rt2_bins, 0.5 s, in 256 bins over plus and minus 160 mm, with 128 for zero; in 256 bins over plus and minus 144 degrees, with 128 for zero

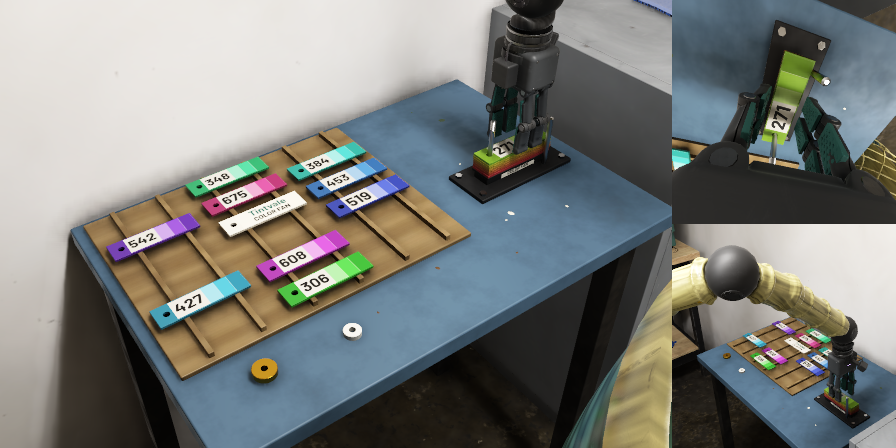R 645 -698 856, 0 1 -100, -98 21 0, 43. Base. Camera 133 187 1500, 55 -53 -64, -71 -70 -3

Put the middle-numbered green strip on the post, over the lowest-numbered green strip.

0 130 153 181 128 128 128 156 128 128 128
